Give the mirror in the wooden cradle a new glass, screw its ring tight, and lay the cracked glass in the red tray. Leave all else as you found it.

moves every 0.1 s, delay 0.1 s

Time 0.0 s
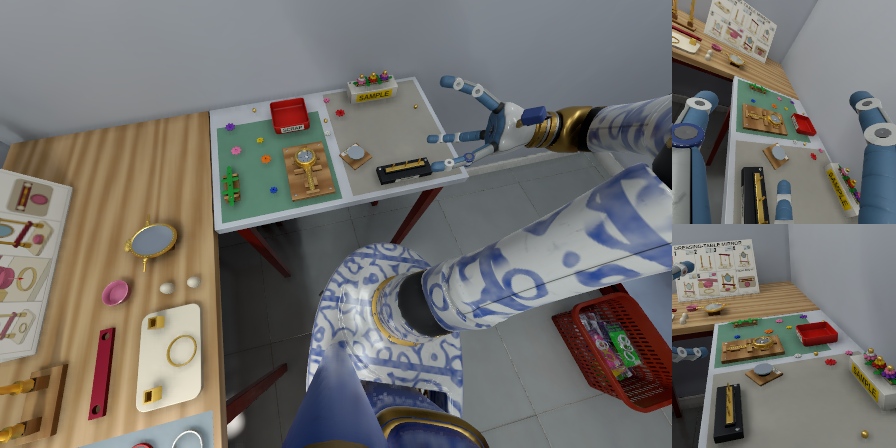C567 R549590336403518517516495599142t500418647i571541647m429541647e569533272

hold
R497501501498500499500t500506500i495497500m505497500
R491502503495501498500t500512500i490494500m510494500
R482504506488503496500t500511500i490494500m510494500
R473506509480505494500t500509499i491495499m509495499
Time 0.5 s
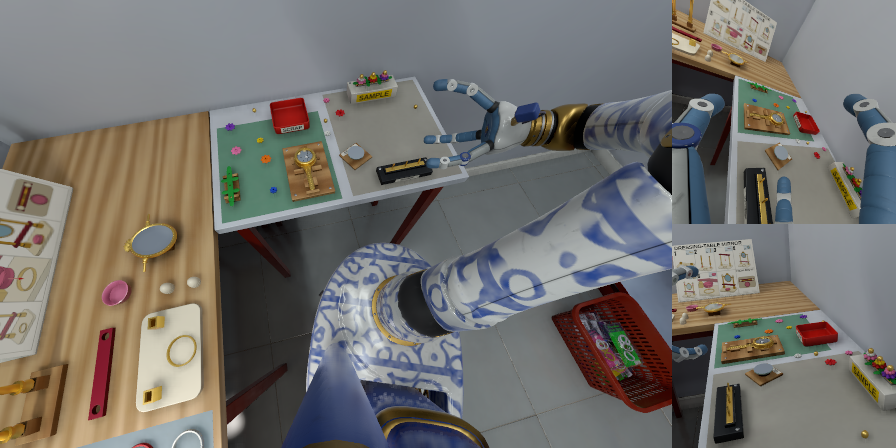C567 R547591337404521517517500599131t500427647i563536647m437537647e568533272

R465508512472508491500t500506500i491495500m509495500
R462509513465512488500t500505500i490495500m510495500
R461509513462516486500t500506500i490494500m510494500
R463509513461519485500t500507500i491495500m509495500
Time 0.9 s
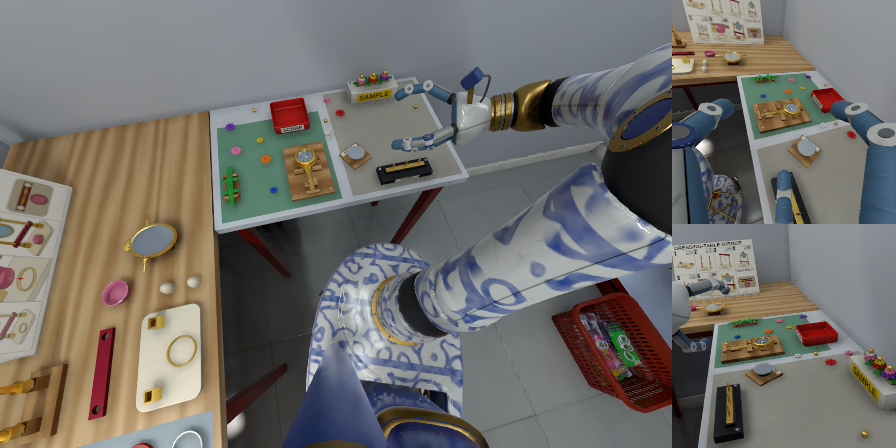C567 R532595342411542515533539586108t500435647i552530647m448530647e555529270

R465509512462523485500t500508500i496498500m504498500
R466508512464526485500t500508500i497498500m503498500
R465508512466529484500t500499500
R467509512469531483500t500505500i487492499m513492499
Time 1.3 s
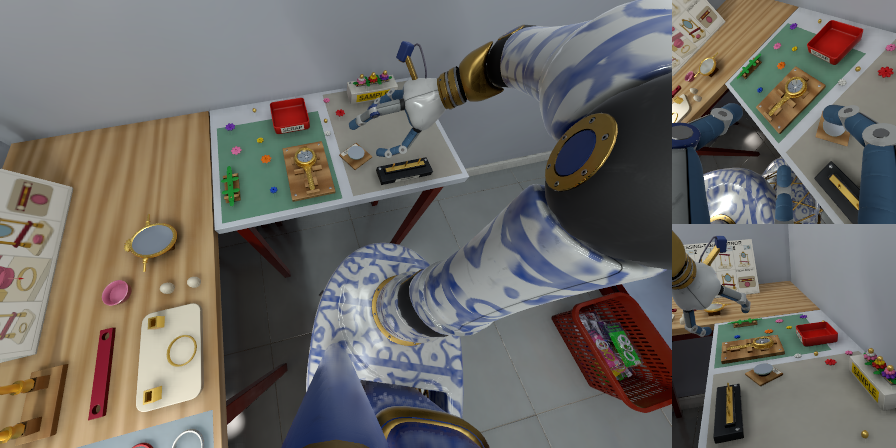C567 R514600347431572511571564529092t500444647i546527647m454527647e541528266

R468511512472533483500t500500499i499499500m501499500
R468512512475534483500t500502500i500500499m500500499
R468513512478535483500t500502500i506503500m494503500
R468514511481537483500
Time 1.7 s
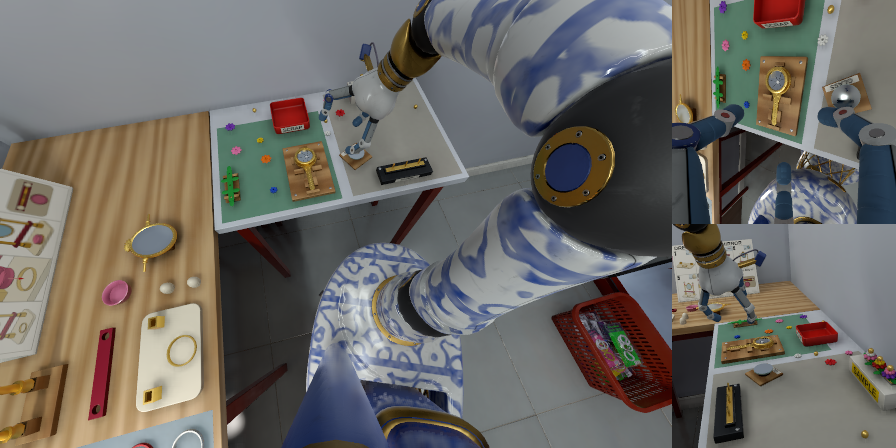C567 R501606352457590507584543466087t500445647i543525646m457525646e543528271

R472513510486532485500
R481509507492521490500
R489506505496513494500e503505516
R493505503498510496500e501504512
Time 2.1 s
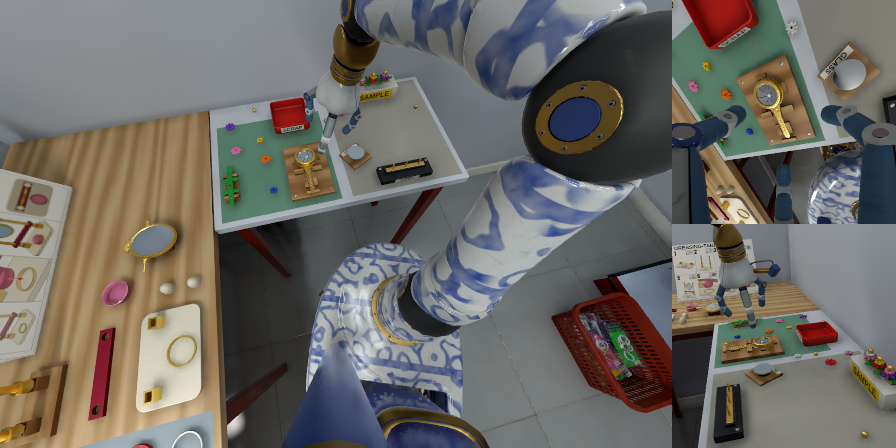C567 R493611355474596504572523435088t500447647i545526646m455526646e546531281

R493506503498509496500e499503511
R492506502498509496500e496503511
R492505502497509496500e490502508
R492506502497509496500e479501505
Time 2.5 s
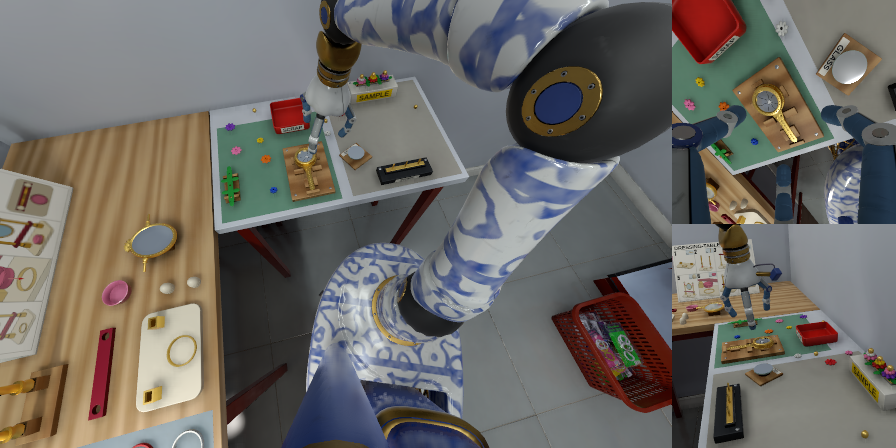C567 R489613356480598504564516425088t500447647i545526646m455526646e545532287

R492507502497509496500e469500499
R493507503498508496500e464501496
R492506503499508495500e463502494
R492507503499509495500e462504494
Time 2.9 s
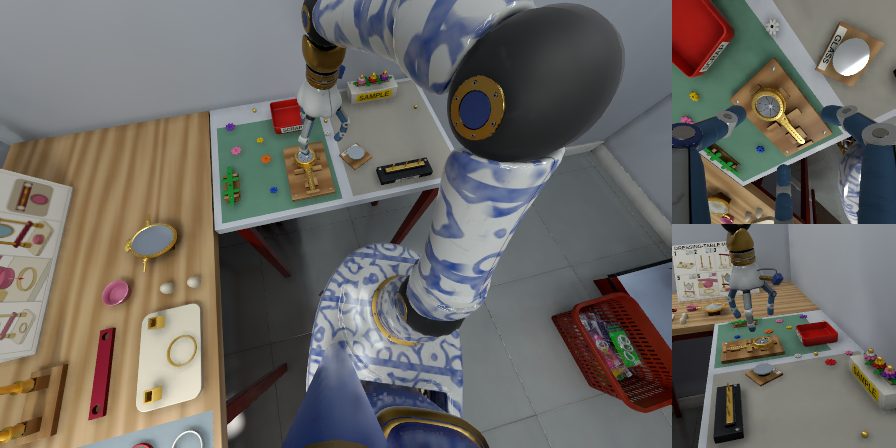C567 R485617357487599502553508415088t500447647i545526646m455526646e529533286

R493507502499508496500e461506493
R492506503499508496500e461508493
R492506503499508495500e462511495
R492508503499509495500e462513496
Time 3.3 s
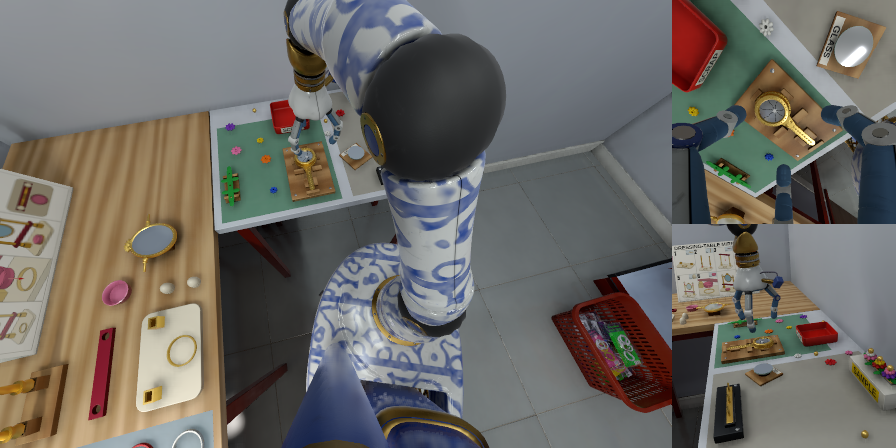C567 R482620358492600501544504410088t500447647i545526646m455526646e517535285

R489511504499509495500e459518497
R486515506500509495500e454525498
R487515505500507496500e463523499
R492509503e480513500
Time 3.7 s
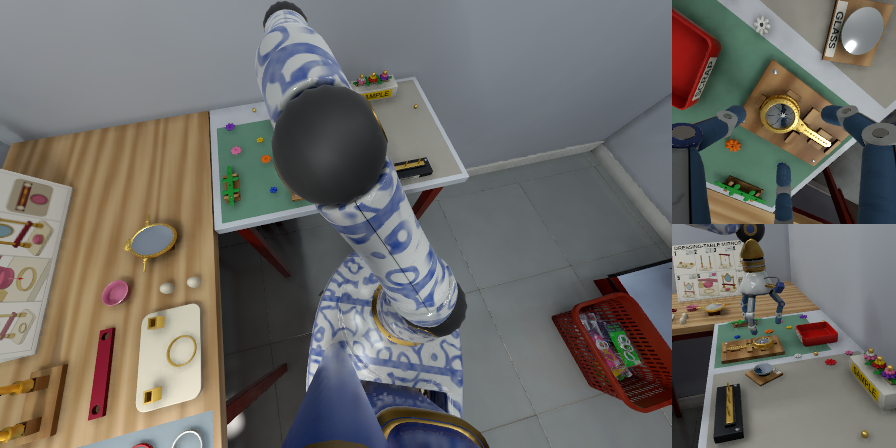C567 R477625360500600500532500405088t500447647i545526646m455526646e499543283

R497504502e492505500
Re497502500
hold
hold
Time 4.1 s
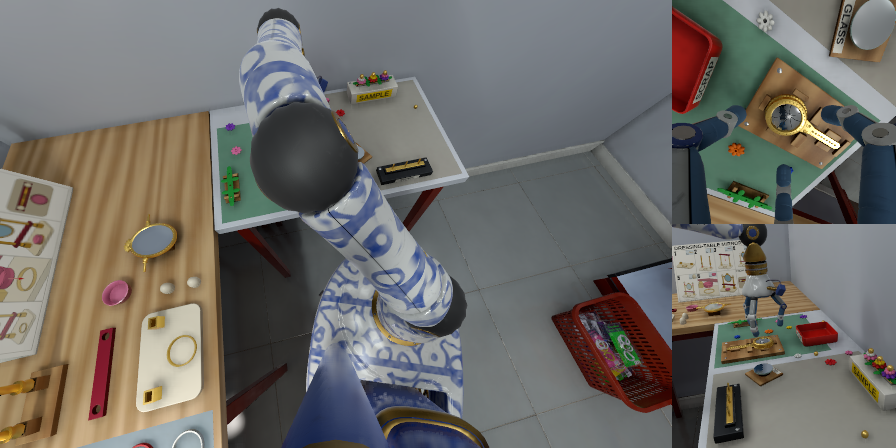C567 R476627361500600500531500405088t500447647i545526646m455526646e493547283

R501505499t500505500i496498500m504498500
R502510498i495498500m505498500e495504498
R502514498t500505500e490507497
R501517498t500505500i496498500m504498500e491507499
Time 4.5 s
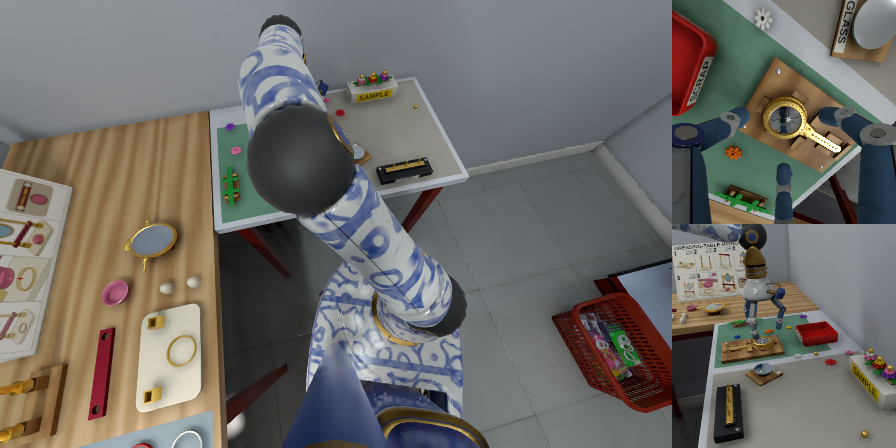C567 R476630360500600500531500405081t500452647i542524646m458524646e492548283

R501517499t500505500i496497500m504497500e494505501
R501515500t500505500i496497500m504497500
R501510500t500505500i496497500m504497500
R500506500t500505500i496498500m504498500
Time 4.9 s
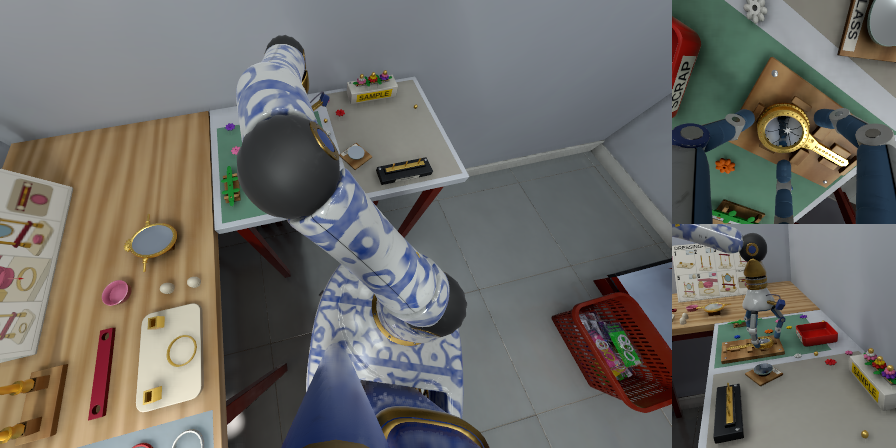C567 R476637360500600500531500405069t500458647i537521647m463521647e489551283

Rt500505500i496498500m504498500
Rt500505500i496498500m504498500
Rt500505500i496498500m504498500
Rt500501500i496498500m504498500
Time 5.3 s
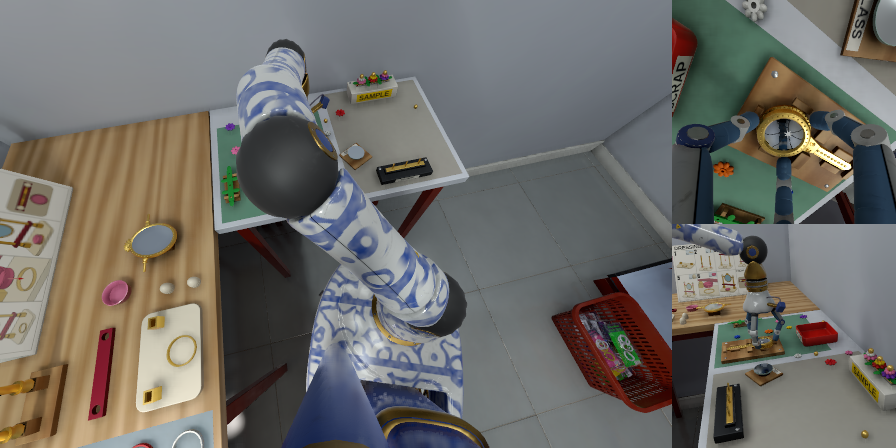C567 R476638360500600500531500405061t500462647i533519647m467519647e489551283

Ri496498500m504498500
Rt500502499i499500500m501500500
Rt500507498i494497498m506497498
Rt500513497i487493496m513492496
Rt500519494i480488492m520488492
R501500499t500520494i480488492m520488492
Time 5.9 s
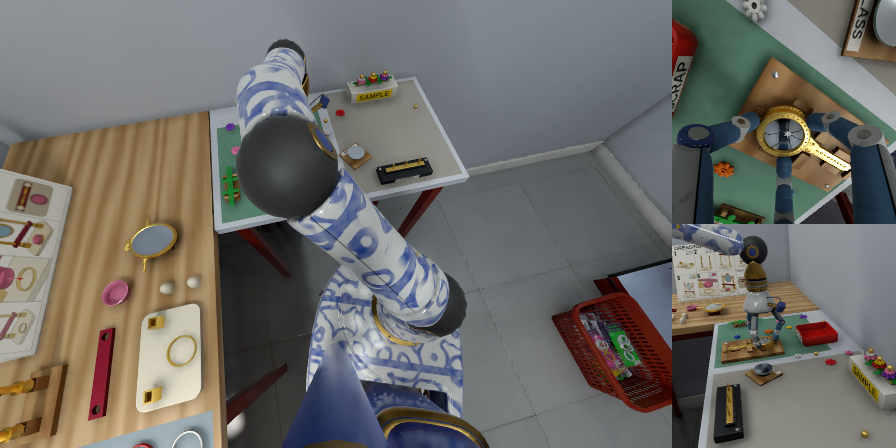C567 R476638360500600500531500405056t500462647i530517646m470518646e489551283

R501500499500495500500
R500500499500488500500i481490493
R500500499499475500500
R499500499499459500500t500520494i484488494
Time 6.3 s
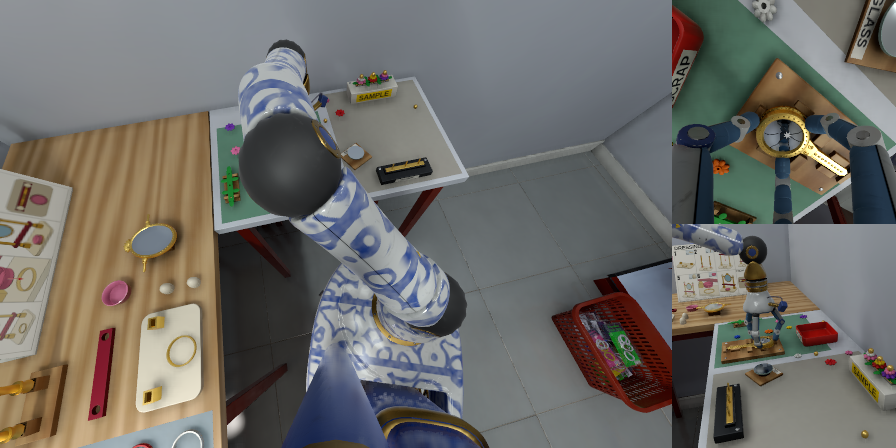C567 R476638360500600501542500409056t500462647i527518646m468515646e489550283

R499500498499449500500i486486494m523493493
R500500498499445500500i487482493m524498493
R501501500499444500500t500516495i482485492m521495493
R501500500499445501500i480488492m519492493
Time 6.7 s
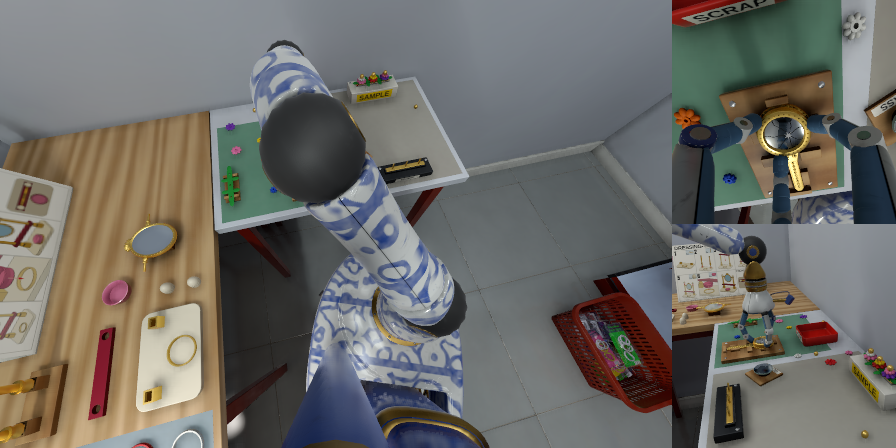C567 R476638360500600500592500462053t500466646i530518646m471514645e495547286

R500500501499445501500i478490492m517490493e511496506
R500500501499445500500
R500500500499445500500i479487491m519491493
R500500500499445500500
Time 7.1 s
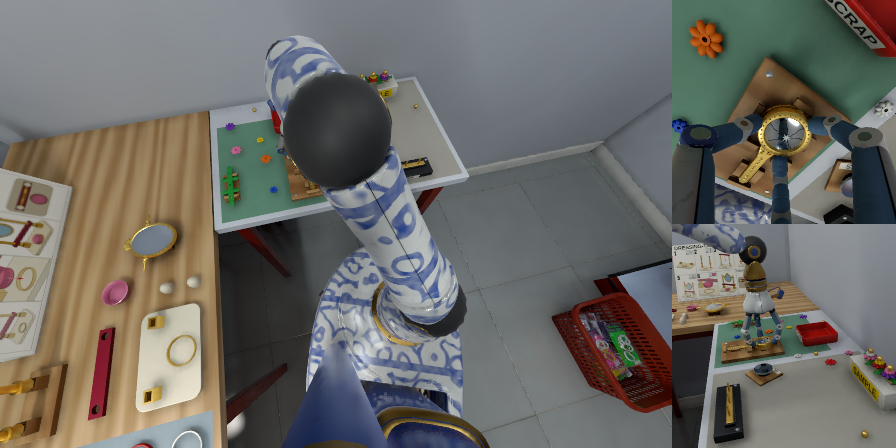C567 R476637360500600500591500542053t500466646i528521646m469512645e500544288

R500501500499445500500
R500501500499445500500i481487493
R500500500499445500500
R500500500499445500500
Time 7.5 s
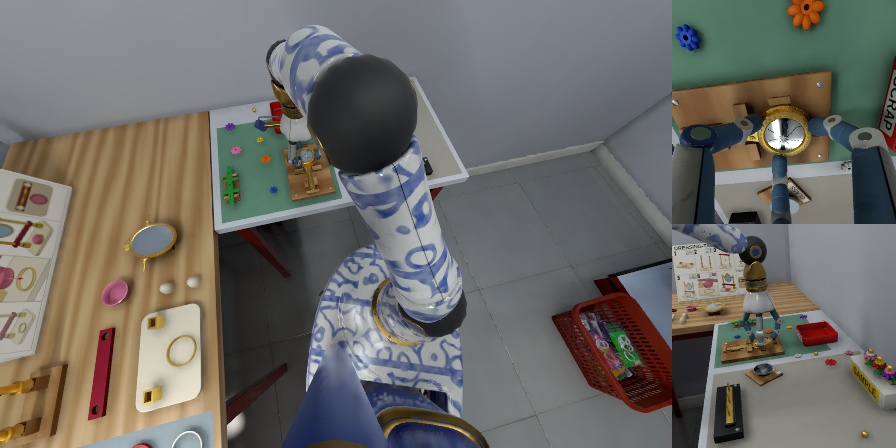C567 R476638360500600500530500595053t500466646i527521645m468512646e506543291

R500501500499446500500
R500501500499445500500e506499504
R500500500499445500500
R500501500499445500500i480487492
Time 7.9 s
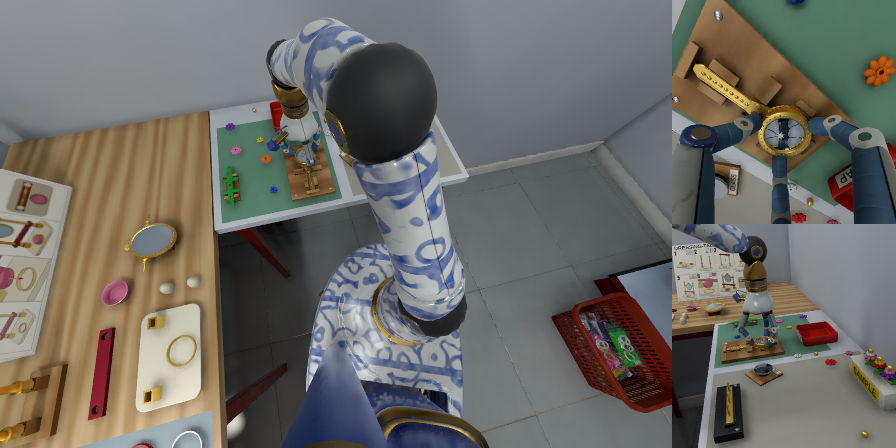C567 R476638360500600500450500586053t500466646i527521645m468512646e510542293

R500501500500445500500
R500501500500445500500
R500501500499446500500
R500501500499445500500
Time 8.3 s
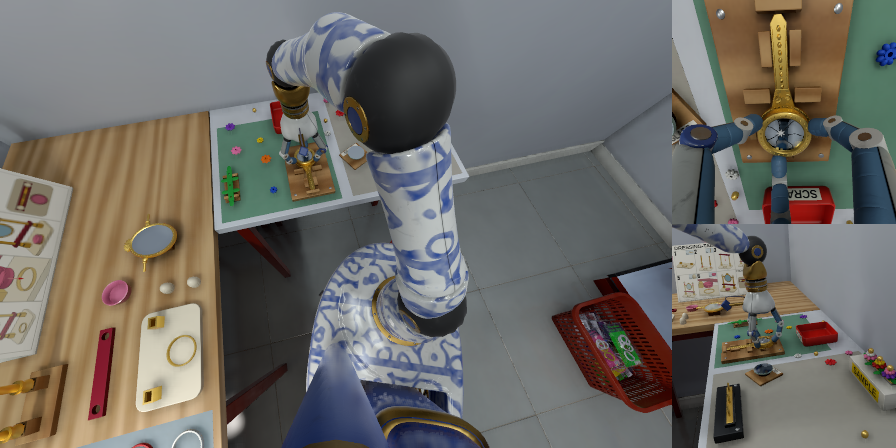C567 R476638360500600500401500512053t500466646i527522645m468511646e515541297

R500501500499444500500
R500501499500445500500
R500501499500445500500e505500503
R500501500499446500500
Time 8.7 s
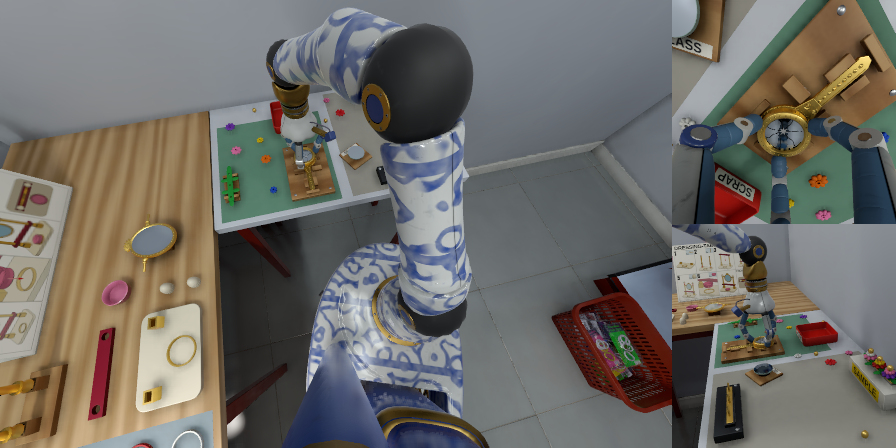C567 R476637360500600500425500434053t500466646i527522645m468511646e518541299

R500501500499445500500m522493492
R500501500499445500500
R500501500500445500500
R500501500500446500500
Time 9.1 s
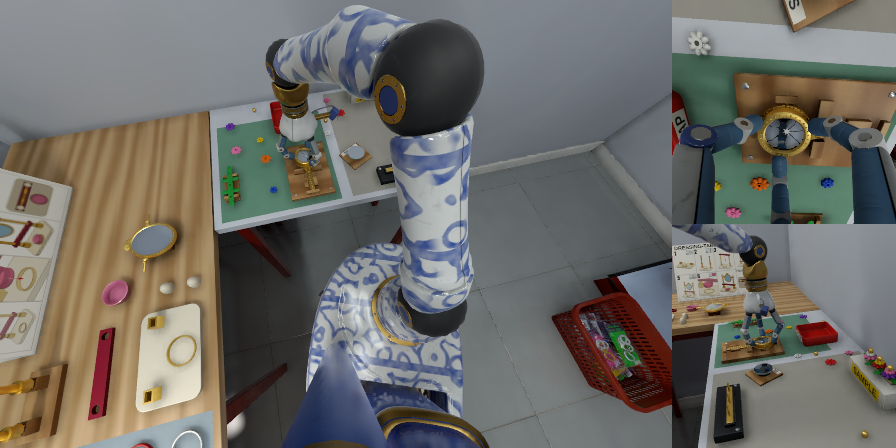C567 R476637360500600500487500401052t500466646i527522645m468512646e521542301

R500501500499452500500t500514496i481487493m521492492
R500501500499464500500
R501502500500470500500e509502507
R500502499500473500500e522507517
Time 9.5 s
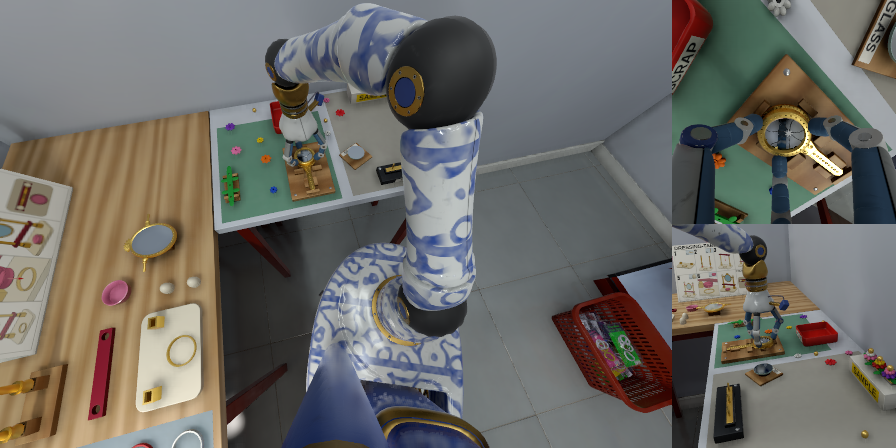C567 R476637360500600500550500413053t500466646i527522646m468512646e524542303

R500502500499478500500e531512525
R500501500499483501500e530515525
R500501500500491501500i480487492
hold
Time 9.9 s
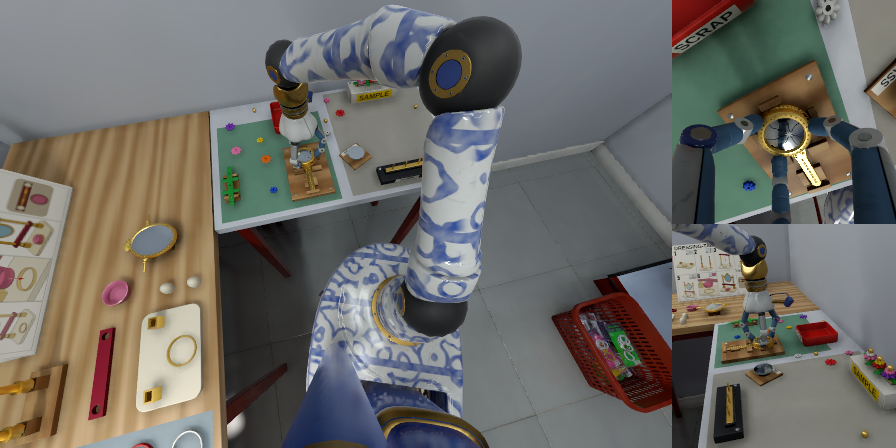C567 R476637360500600500574501433053t500466646i527522646m468512645e536547312

hold
Rt500510497i485491495m515494495e503503505
R500500500t500503499i496497499m505498499
Rt500499500i501500500m499500500e504504505
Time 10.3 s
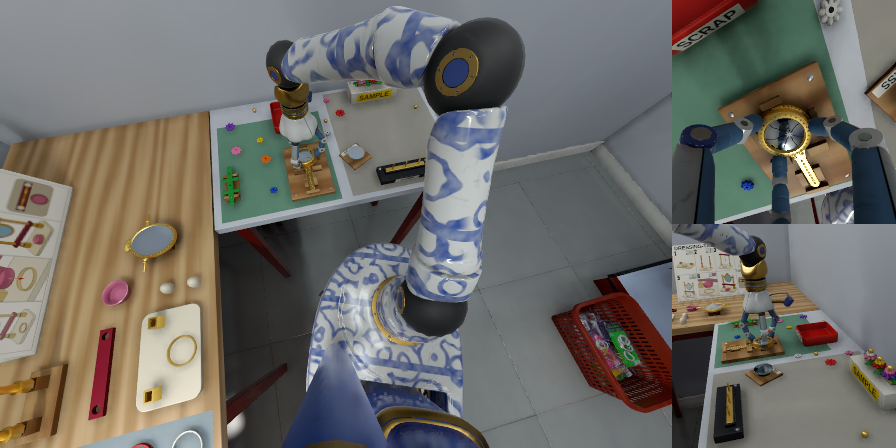C567 R476638360500600500574501433053t500466646i527522646m468512646e537547313

R500499500500502500500t500499500i501501500m499501500
R500498501500508500500t500498500i501501500m499501500
R500497500500517500500t500498500i502501500m499501500
R500498500500531500500t500495500i505501500m496504500
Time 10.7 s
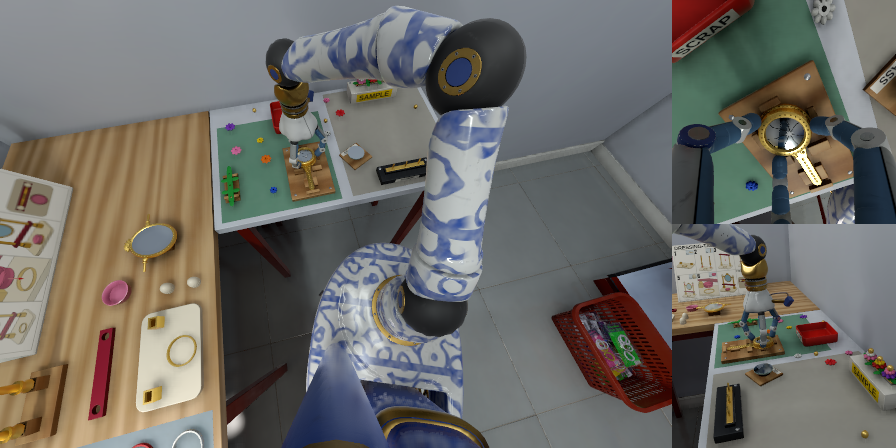C567 R476637360500600500568500427058t500464646i530523646m466514646e538548313

R500499500500543500500t500495500i506500500m496506500
R500500500500551500500i505498500m498506500
R500500500500554500500i503498501m500504501
R501500499500554500500
